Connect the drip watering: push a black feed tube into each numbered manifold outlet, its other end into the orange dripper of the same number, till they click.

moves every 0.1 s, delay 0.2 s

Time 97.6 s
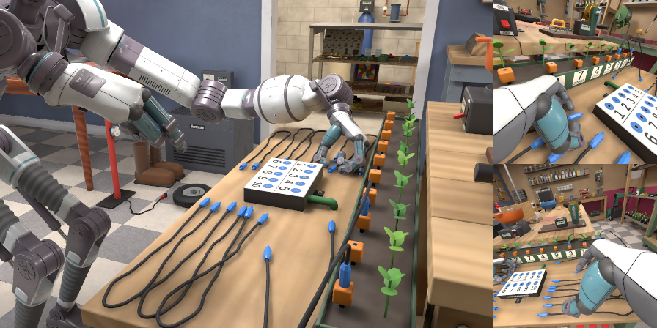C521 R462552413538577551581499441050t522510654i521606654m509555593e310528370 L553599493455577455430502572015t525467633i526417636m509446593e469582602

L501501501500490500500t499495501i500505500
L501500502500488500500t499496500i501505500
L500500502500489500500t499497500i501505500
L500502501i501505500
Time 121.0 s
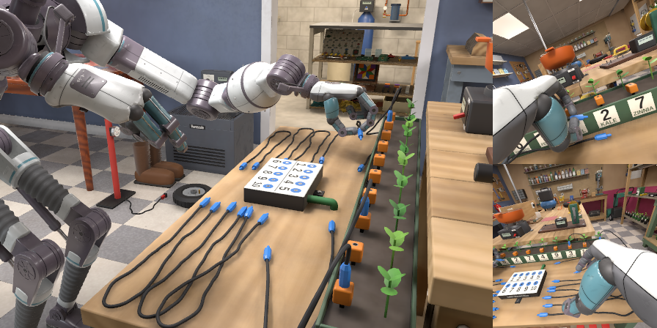C521 R463552413538577551581499441050t522510654i521606654m509555593e310528370 L572577505545584469418552523000t525458634i528432636m509444579e464584619

L501492494511512490500t500492496
L501493493510512490500t500493497i501507496
L501493493510511491500
L500494493511511491500
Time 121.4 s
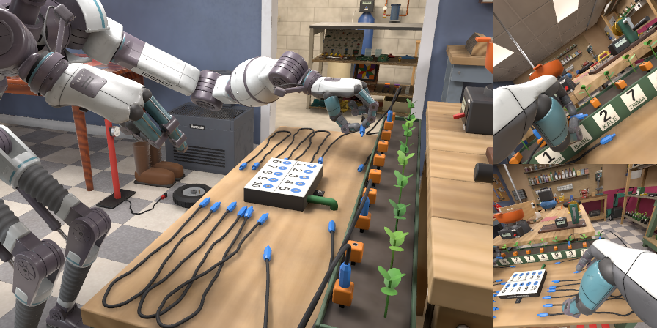C521 R463552413538577551581499441050t522510654i521606654m509555593e310528370 L573573502552581474432558545000t525458634i527432636m509444579e467576622

L500493492511511491500t501492496i502508495
L500493492511511491500
L500494492510512491500t501491496i502509495
L499494492510512491500t500492497i501508496
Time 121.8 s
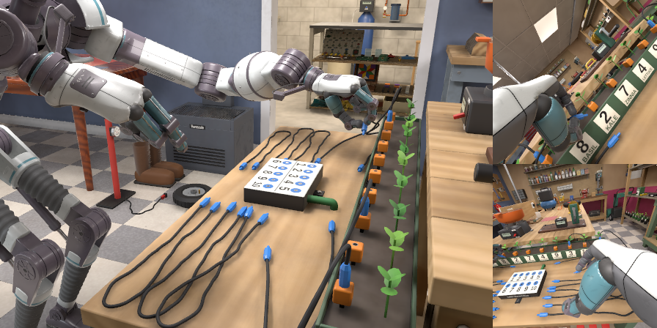C521 R463552413538577551581499441050t522510654i521606654m509555593e310528370 L573570499560578479448557564000t525458634i528432636m509444579e470569624

L499494493511511491500t500491496i501509495e508476505
L500494492511511491500t501490495i502510494e509474504
L500494492511511491500t501488494i503512493e509474503
L499495491511512491500t501487493i503513492e508475502
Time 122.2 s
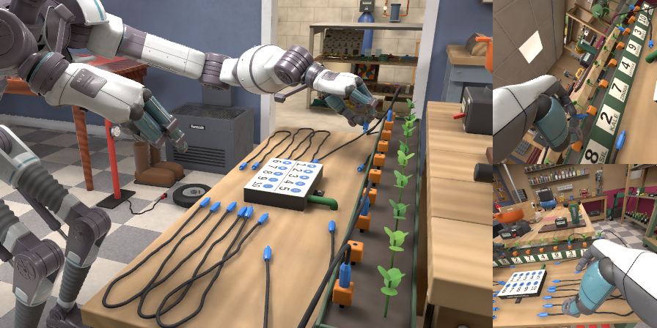C521 R463552413538577551581499441050t522510654i521606654m509555593e310528370 L573568496567572481468551580000t525458634i527432636m509444579e473561626

L499495491510512491500t501486493i501514491e508474501
L500496491510511491500e508472500
L500496491511511491500e509471497
L500496490511511491500t504485493e508470497
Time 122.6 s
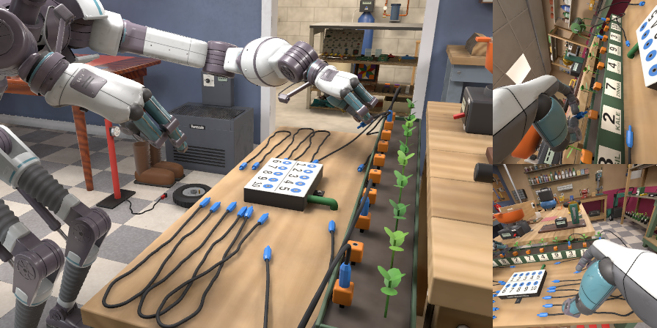C521 R463552413538577551581499441050t522510654i521606654m509555593e310528370 L573565492574565480489541591000t523457634i534433636m509444579e477550627

L500497490511511491500e508469495
L502498490511511491500
L505499489510511492500
L512504488506507495500t504487493i497512492
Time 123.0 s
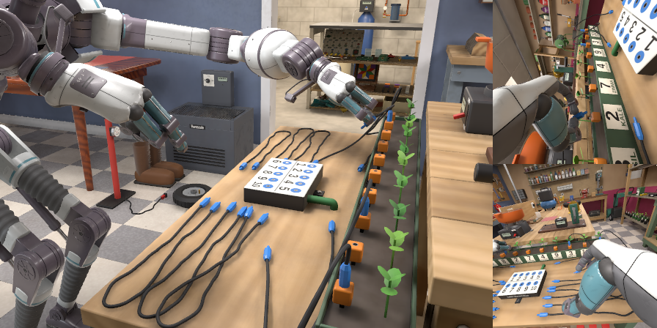C521 R463552413538577551581499441050t522510654i521606654m509555593e310528370 L574563487579557478509525596000t523457634i533433636m509444579e480538626

L518507489t505486492i498513491
L513507492501501500500t505487493i499512492
Lt503485493
Lt501486493i502511493
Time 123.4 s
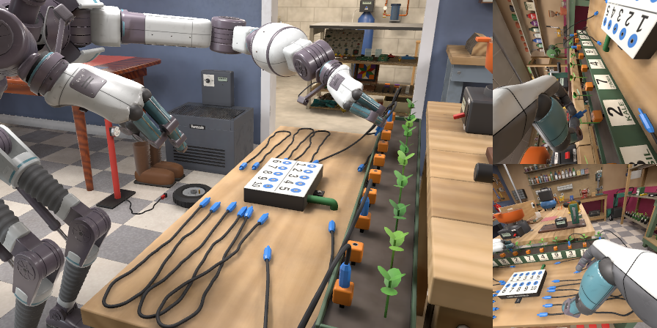C521 R463552413538577551581499441050t522510654i521606654m509555593e310528370 L579565483581553475519517597000t526458634i527432636m509444579e483529619

Lt500491495i501507496m500499499
Lt500493496i501506497
hold
L500501499
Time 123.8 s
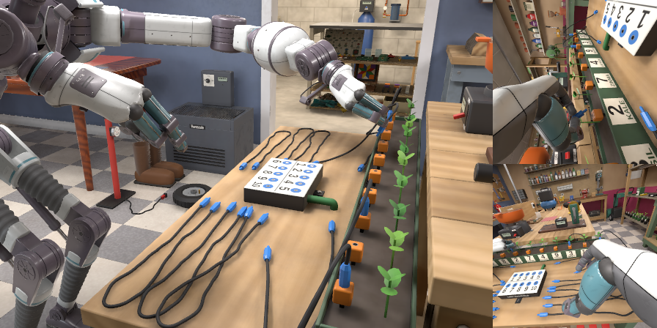C521 R463552413538577551581499441050t522510654i521606654m509555593e310528370 L580565482581553475519516597000t527458634i527432636m509444578e484528618

hold
L500501500
hold
hold
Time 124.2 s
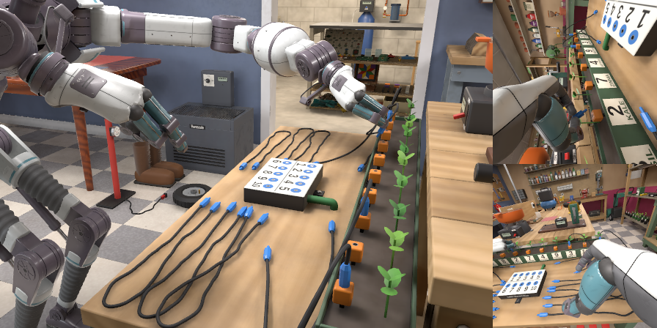C521 R463552413538577551581499441050t522510654i521606654m509555593e310528370 L580565482581553475519516597000t527458634i527432636m509443578e484528618

hold
L500500499502501496500
L499501499504503491500
L499502499505503489500
